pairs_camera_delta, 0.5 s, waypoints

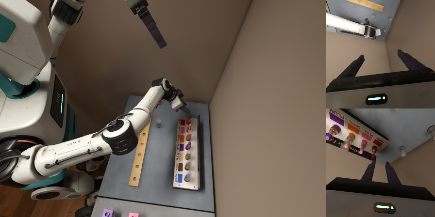R 121 -3 924, 51 35 78, -33 -76 55, 38. L -23 -261 596, 44 44 78, -28 -76 58, 128. Base. Camera 858, 5 -62 -79

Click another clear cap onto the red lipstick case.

R: position x=-20 y=-54 z=+109 rotation rx=+3.2 ry=-1.1 rz=-14.3 | L: position x=+0 y=+0 z=+0
